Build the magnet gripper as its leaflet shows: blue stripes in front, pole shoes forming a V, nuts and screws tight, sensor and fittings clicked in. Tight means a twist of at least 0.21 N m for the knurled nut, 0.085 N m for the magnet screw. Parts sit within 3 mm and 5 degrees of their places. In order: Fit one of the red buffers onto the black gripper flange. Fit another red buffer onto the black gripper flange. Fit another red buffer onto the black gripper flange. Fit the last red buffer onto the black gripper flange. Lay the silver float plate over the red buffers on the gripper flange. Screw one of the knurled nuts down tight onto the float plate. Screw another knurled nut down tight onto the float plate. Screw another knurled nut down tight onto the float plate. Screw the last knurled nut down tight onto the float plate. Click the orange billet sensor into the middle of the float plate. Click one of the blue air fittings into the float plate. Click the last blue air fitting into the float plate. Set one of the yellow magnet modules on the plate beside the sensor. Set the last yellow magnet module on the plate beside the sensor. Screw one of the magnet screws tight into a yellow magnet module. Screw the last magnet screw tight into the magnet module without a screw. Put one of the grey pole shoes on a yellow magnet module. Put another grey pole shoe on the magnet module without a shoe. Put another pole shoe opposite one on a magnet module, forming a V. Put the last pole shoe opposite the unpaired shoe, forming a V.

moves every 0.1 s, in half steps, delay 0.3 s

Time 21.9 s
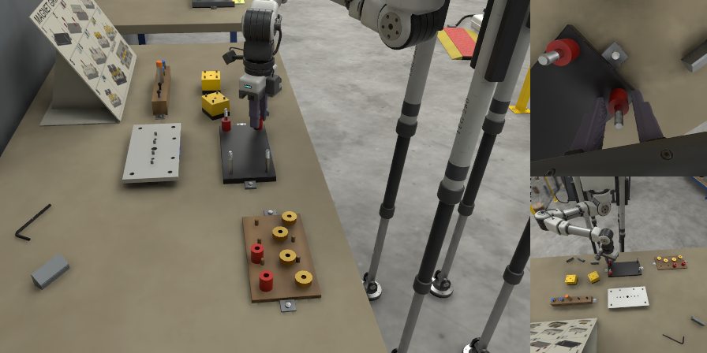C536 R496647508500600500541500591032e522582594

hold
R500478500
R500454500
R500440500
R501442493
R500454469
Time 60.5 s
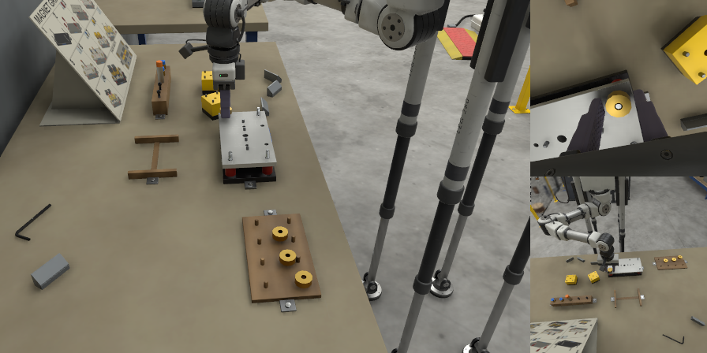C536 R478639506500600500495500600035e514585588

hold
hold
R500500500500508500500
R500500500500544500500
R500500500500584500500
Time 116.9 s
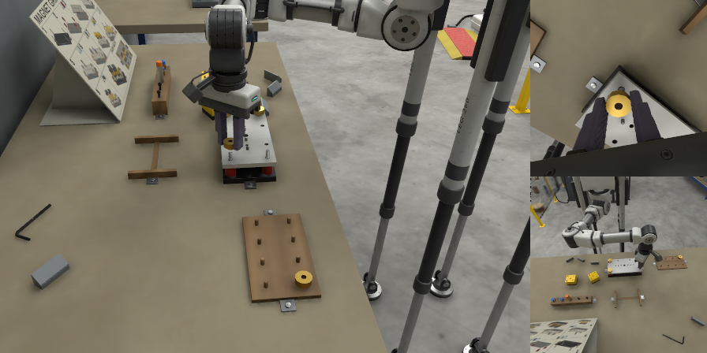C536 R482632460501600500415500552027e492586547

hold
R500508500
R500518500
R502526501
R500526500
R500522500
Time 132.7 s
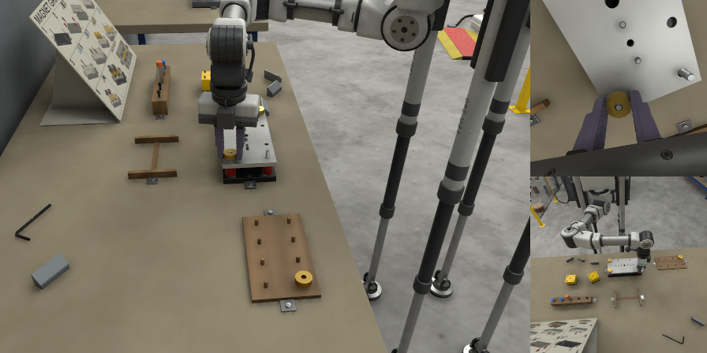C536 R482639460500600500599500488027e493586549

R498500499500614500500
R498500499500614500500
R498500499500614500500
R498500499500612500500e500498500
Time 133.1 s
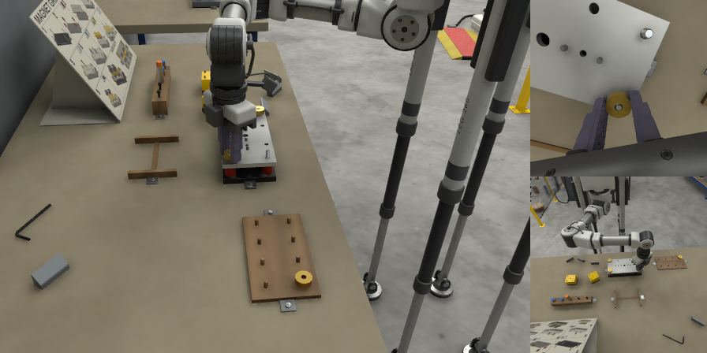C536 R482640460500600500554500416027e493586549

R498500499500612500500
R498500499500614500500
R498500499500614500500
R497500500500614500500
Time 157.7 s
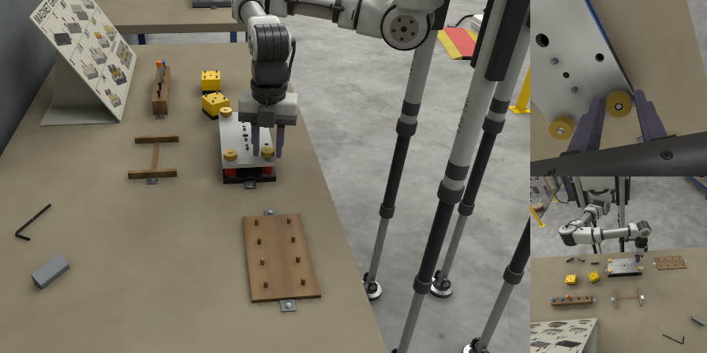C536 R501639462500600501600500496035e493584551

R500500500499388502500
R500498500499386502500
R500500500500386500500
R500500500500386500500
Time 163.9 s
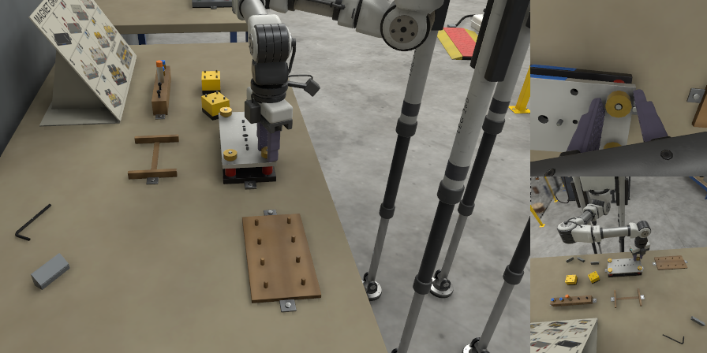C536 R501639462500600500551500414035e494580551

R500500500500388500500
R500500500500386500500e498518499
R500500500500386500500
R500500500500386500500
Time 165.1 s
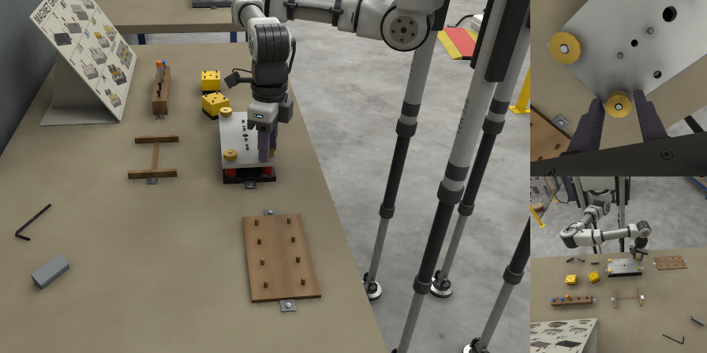C536 R501639462500600500525500597035e493587551

R500500500500430500500
R500502500500470500500
hold
R500500500500500500465
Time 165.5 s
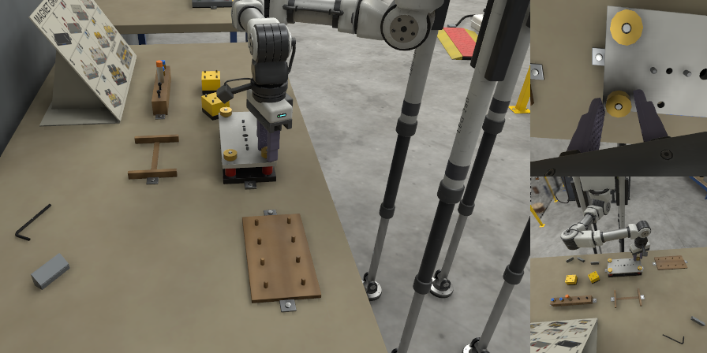C536 R501639462500600500452500588035e493590551

hold
hold
hold
hold
hold
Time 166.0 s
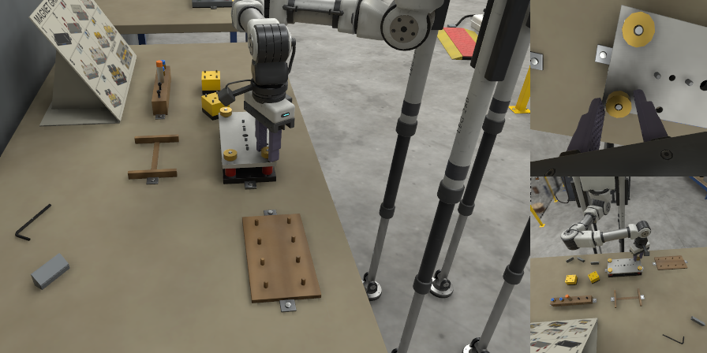C536 R501639462500600500447500585035e493590551

R500500500500508500500
R500500500500544500500
R500500500500584500500
R500500500500608500500
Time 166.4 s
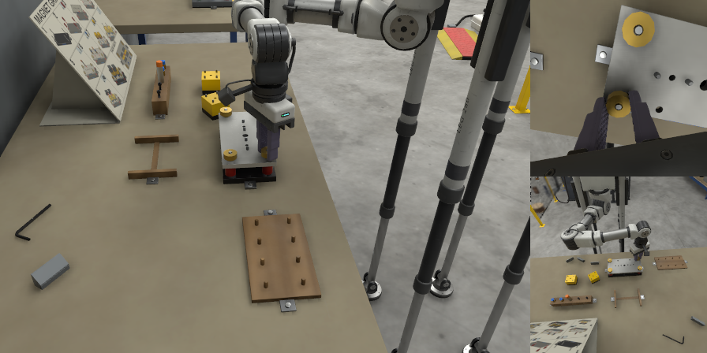C536 R501639462500600500448500585025e493590551

R500500500500614500500
R500500500500614500500
R500500500500614500500e500496500
R500500500500612500500
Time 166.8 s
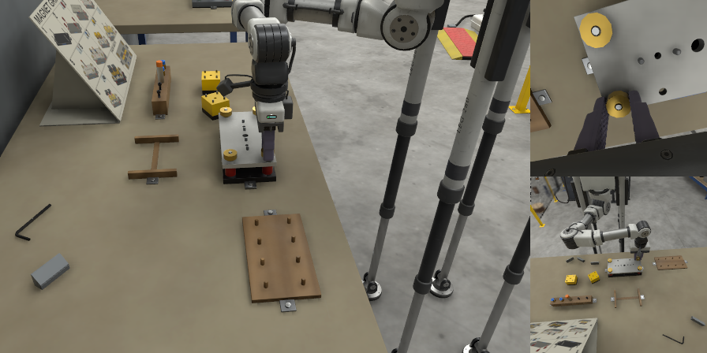C536 R501639462500600500502500600025e493589551

R500500500500614500500
R500500500500614500500
R500500500500614500500
R500502500500612500500
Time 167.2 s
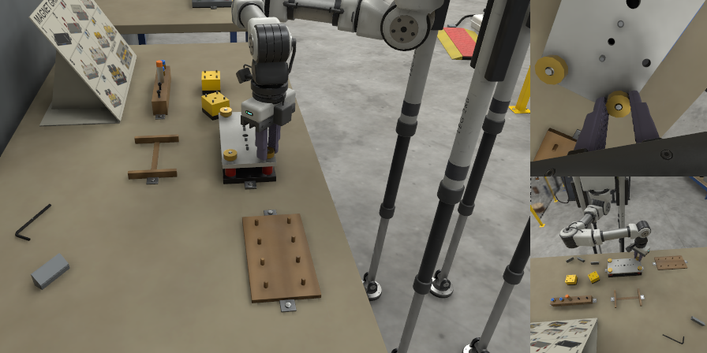C536 R501639462500600500572500569025e493587551

R500502500498614499500e502494501
R500502500498614499500
R500502500500614500500
R500502500500614500500
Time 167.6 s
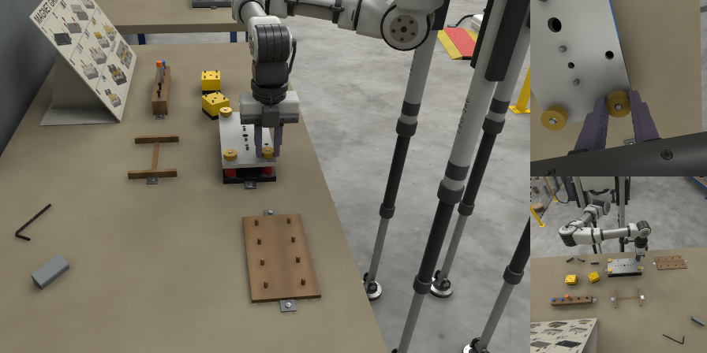C536 R501639462500600500600500498025e493584551

R500502500500614500500e501492498
R500502500500612500500
R500502500500612500500
R500502500500614500500
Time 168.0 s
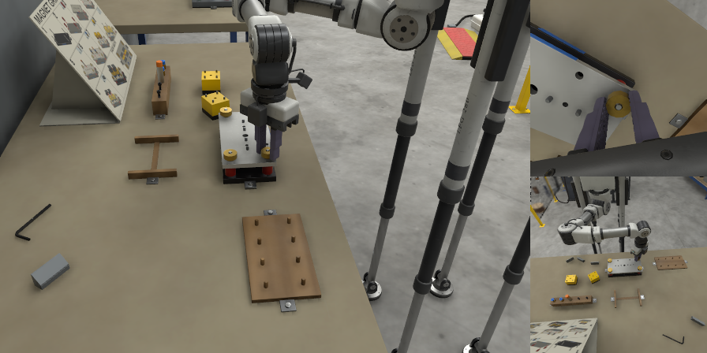C536 R501639462500600500576500435025e494582551

R500502500498614499500
R500502500498614499500e502492501
R500502500500614500500
R500502500500614500500
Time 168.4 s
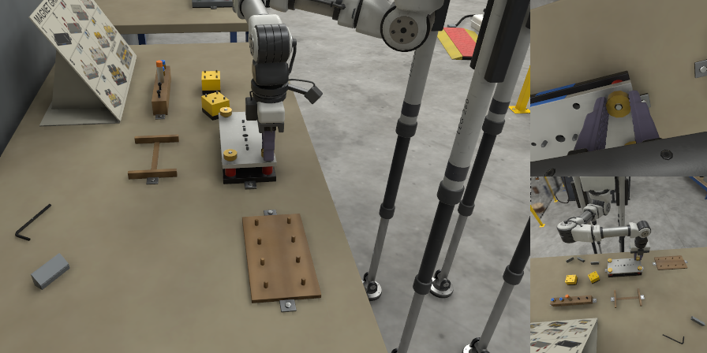C536 R501639462500600500497500400025e494579551

R500502500500606500510
R500502500500570500500
hold
hold
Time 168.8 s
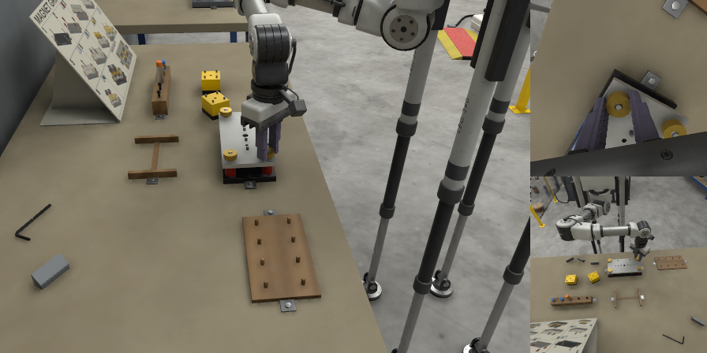C536 R501639462500600500434500424025e494576551

hold
hold
R500498500500500500500
hold
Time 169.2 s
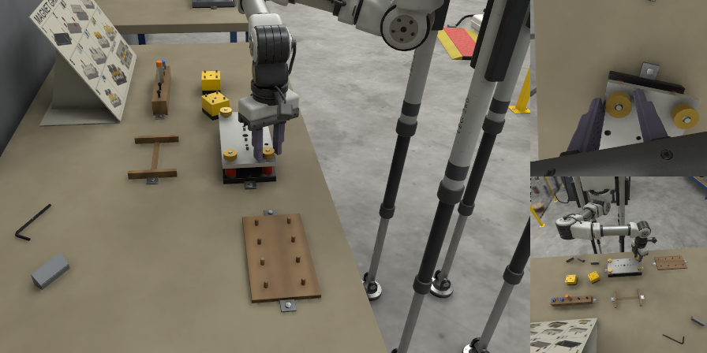C536 R501640462500600500415500448035e495575551

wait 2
R500500500500456500500
R500500500500412500500
R500500500500388500500e496526502
R500500500500388500500
R500502500500388500500
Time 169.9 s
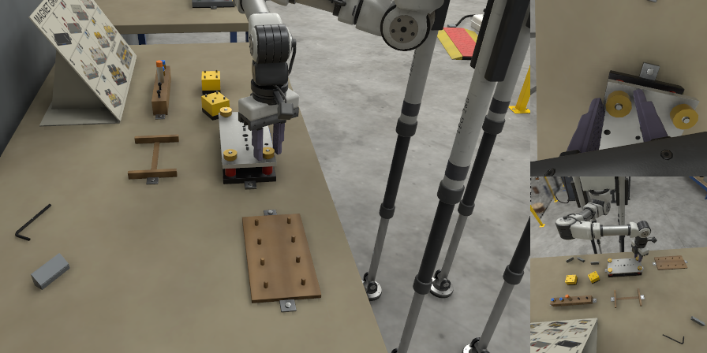C536 R501640462500600500420500441035e495575551

R500500500500386500500
R500500500500386500500
R500500500500386500500
R500500500500388500500
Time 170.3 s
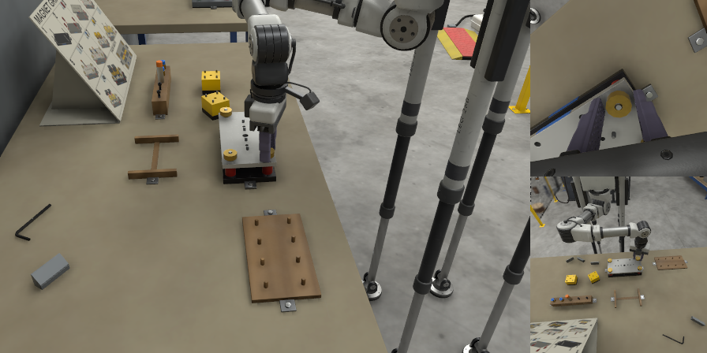C536 R501640462500600500484500401035e494579551

R500500500500388500500
R500500500500386500500e497522503
R500500500500386500500
R500500500498386499500
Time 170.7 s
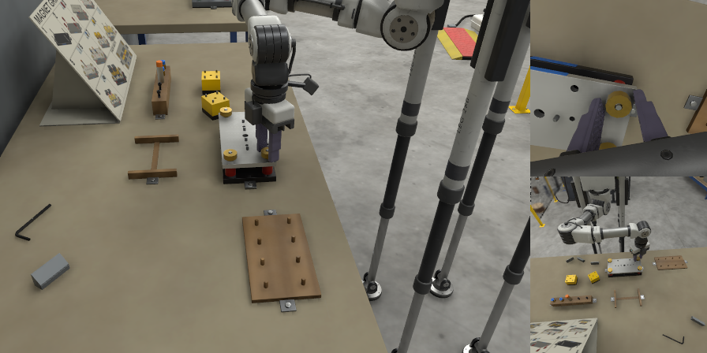C536 R501640462500600500559500419035e494581551

R500500500500388500500
R500500500500388500500
R500500500500386500500
R498500499498386499500
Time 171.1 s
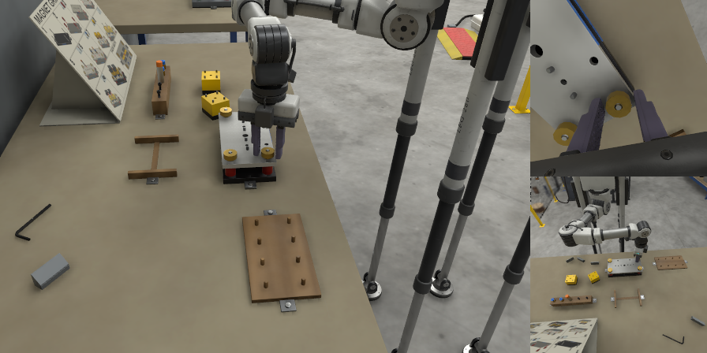C536 R501640462500600501597500475035e493585551

R499500502500386500500
R500500500499386502500e500516497
R500502500500386500500
R500502500500388500500
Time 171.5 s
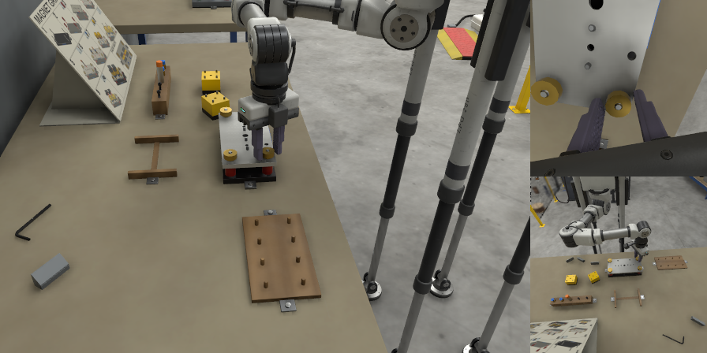C536 R501639462500600500581500559035e493586551

R500500500500388500500
R500498500500386500500
R500500500500394500500
R500500500500430500500
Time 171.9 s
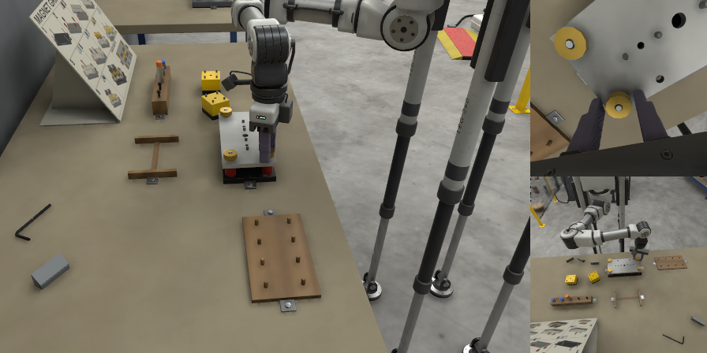C536 R501640462500600500516500599035e493589551

hold
hold
R500500500500500500465
hold
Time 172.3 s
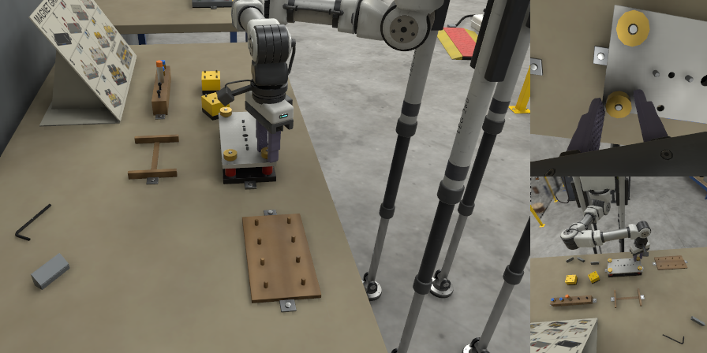C536 R501640462500600500450500587035e493589551

hold
hold
hold
hold
R500500500500508500500
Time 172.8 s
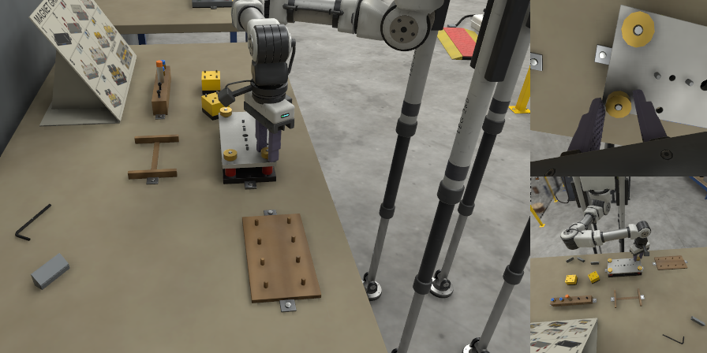C536 R501640462500600500448500585034e493589551

R500500500500546500500
R500500500500588500500e500500500
R500500500500612500500
R500500500500618500500
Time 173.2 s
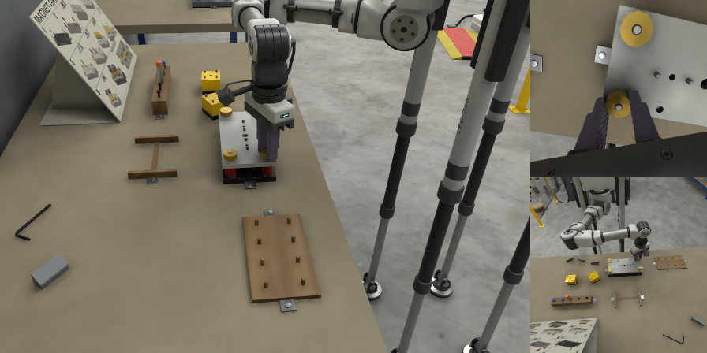C536 R501640462500600500452500587025e493589551

R500500500500618500500
R500500500500618500500e500494503
R500500500500618500500
R500500500500618500500
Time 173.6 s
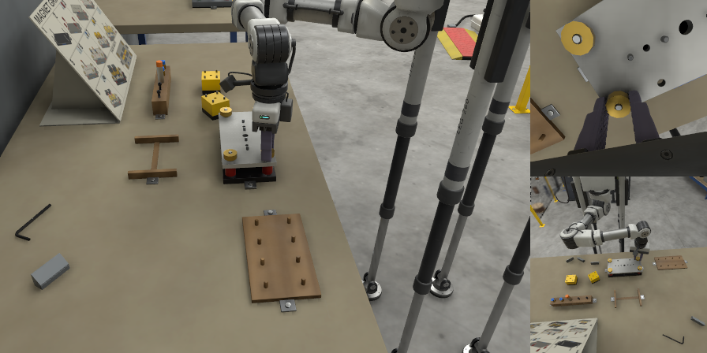C536 R501640462500600500525500597025e493588551

R500500500500618500500
R500500500500618500500
R500500500500618500500e500494500
R500500500500618500500
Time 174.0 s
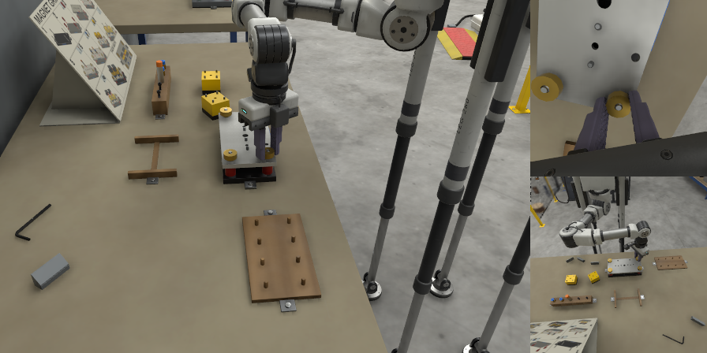C536 R501640462500600500588500548025e493587551

R500500500500620500500
R500500500498620499500
R500500500498618499500
R500500500500618500500
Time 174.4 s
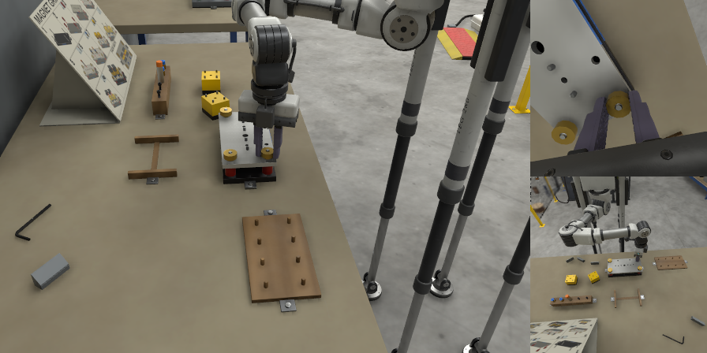C536 R501640462500600500595501469025e493585551

R500500500500618500500e501490498
R500500500500618500500
R500500500500618500500
R500500500498618499500
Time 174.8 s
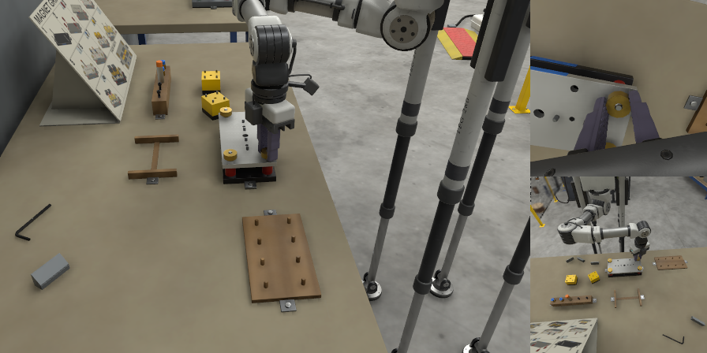C536 R501640462500600500551500414025e494581551

R500500500498618499500
R500500500500612500500e502488501
R500500500500574500500
R500500500500532500500
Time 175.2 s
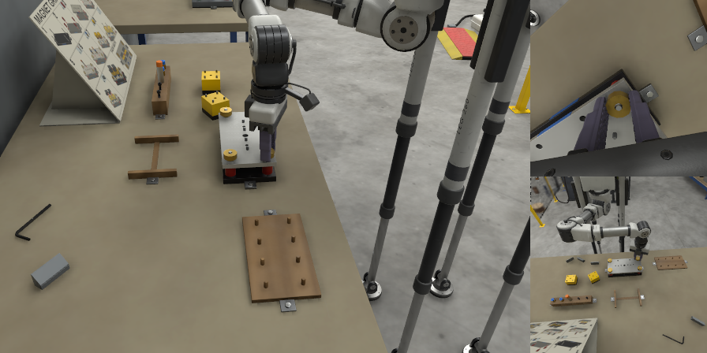C536 R501640462500600500462500407025e494578551

hold
hold
R499500502500504500511
hold
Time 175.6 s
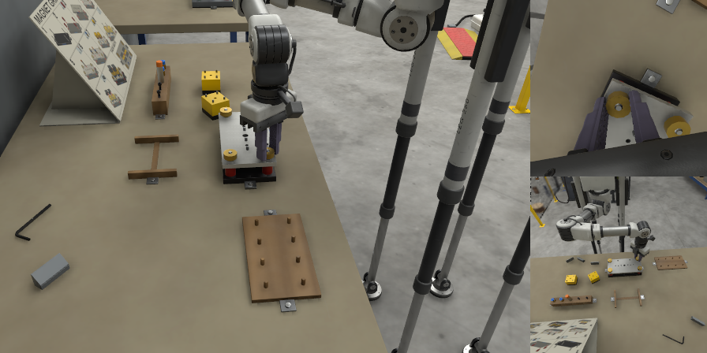C536 R501640462500600500428500430025e494577551

hold
hold
hold
hold
R497478503500500500492
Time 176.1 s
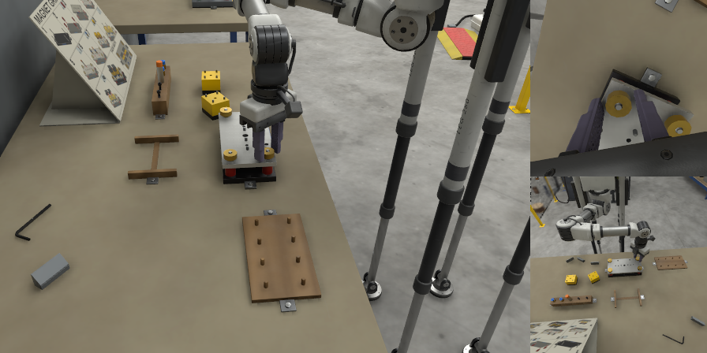C536 R501640462500600500428500431036e494577552

R494456508
R482440522
R471440539
R455444559
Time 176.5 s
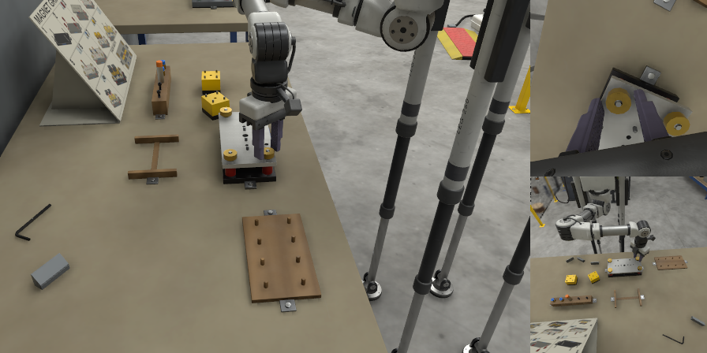C536 R501637463500600500427500432036e495576552

R444450576
R430460593e537504579
R421470604e541508580
R416482610e544512576
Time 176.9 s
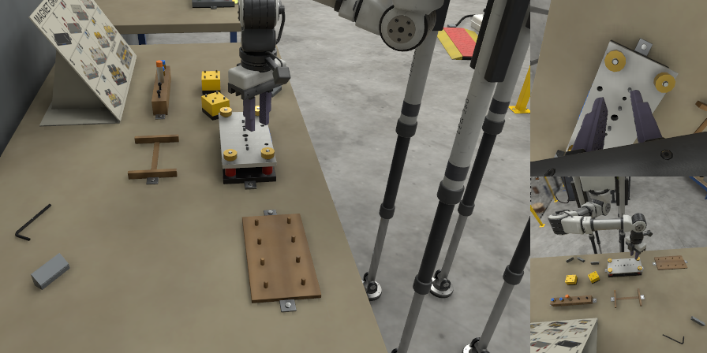C536 R494626471500600500427500431028e498571559

R414488613e543514568
R415494614e540516558
R415498614
R415502614
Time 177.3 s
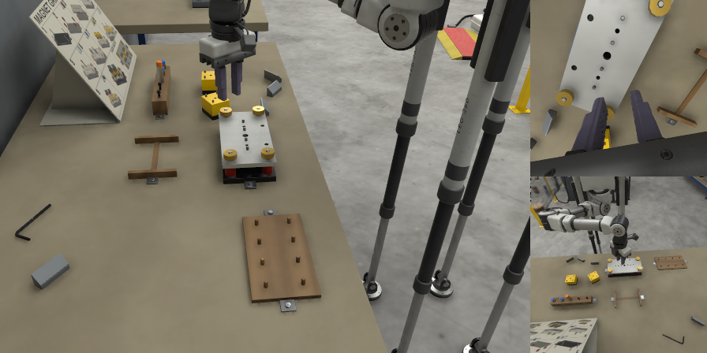C536 R481620489500600500427500432028e507572575

R413500615
R414500613
R414500613
R414502613
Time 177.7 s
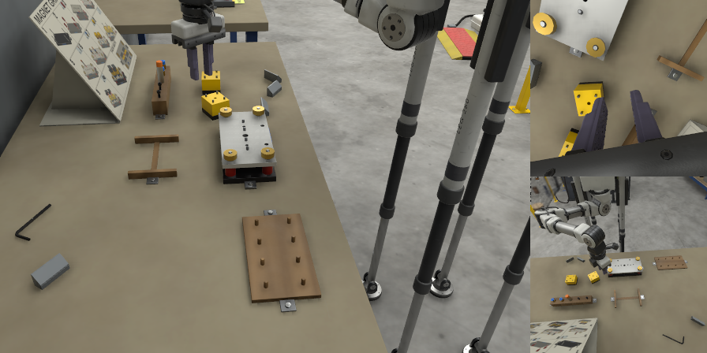C536 R462620516500600500427500431028e514575586

R414502613
R421502604
R431504588
R450508562
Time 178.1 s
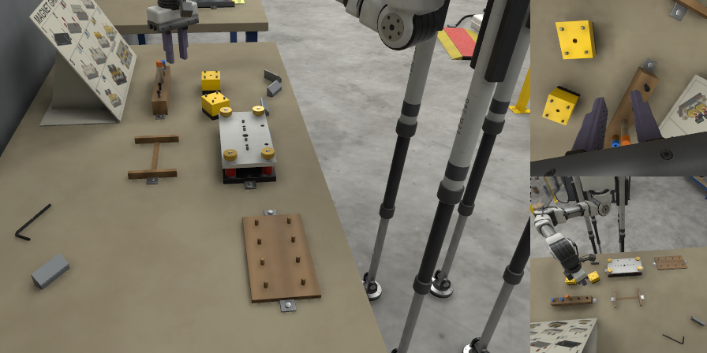C536 R445620539501600500427500431028e517576589

R468510536
R486506514
hold
hold
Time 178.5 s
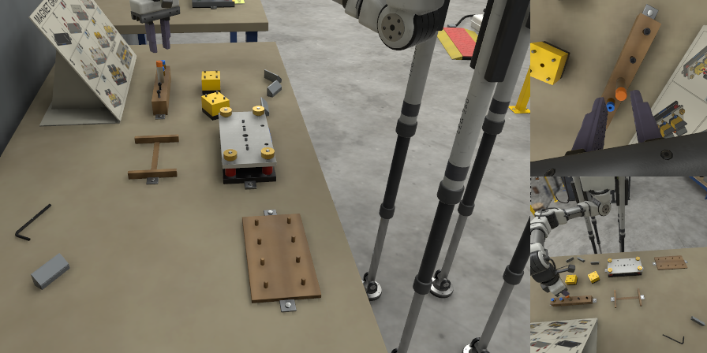C536 R433621555501600500427501432028e515577587

hold
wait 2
R498516499
R498534499
R498548499
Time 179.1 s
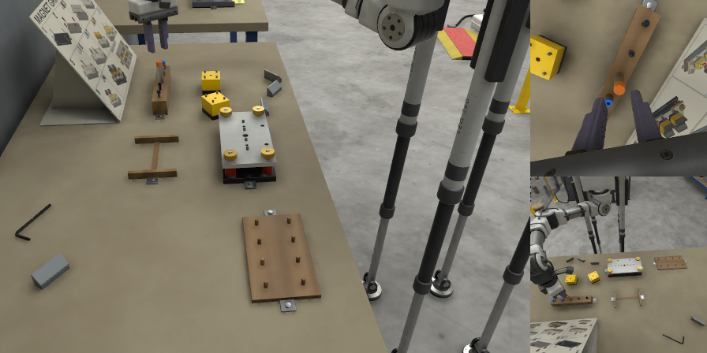C536 R432621556500600500427500431028e515577587

R500550500
R500546500
R500538500
R498522499
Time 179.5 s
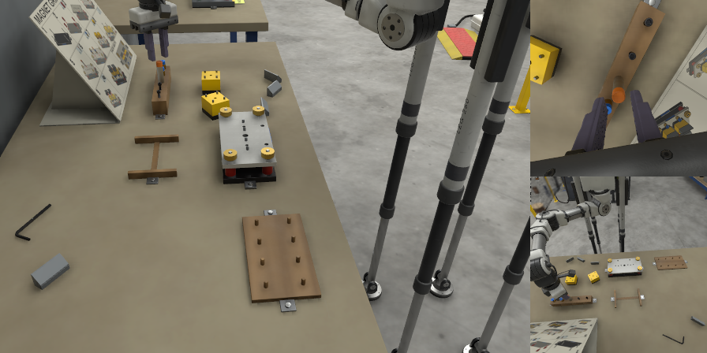C536 R432628556500600500427500432028e515580587

hold
hold
hold
R500500500500500500472
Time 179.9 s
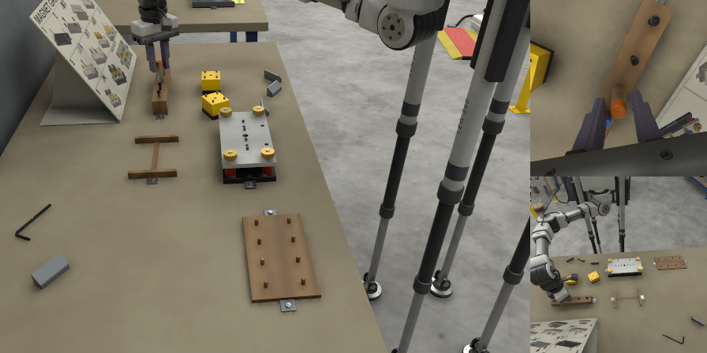C536 R432634556500600500427500432028e515583588

hold
hold
hold
hold
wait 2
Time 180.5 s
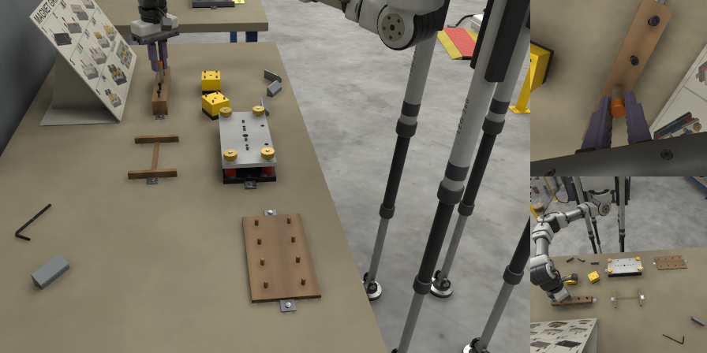C536 R432634556500600500427500432016e515583588

hold
R500480500
R501460498
R508446491
R516450480e504482501
R535458456
R555468432
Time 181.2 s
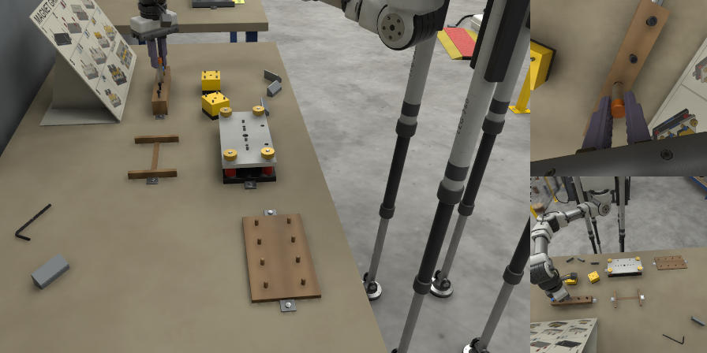C536 R432631556500600500427500432015e515581588

R573480410
R582490402
R587498395
R585500394
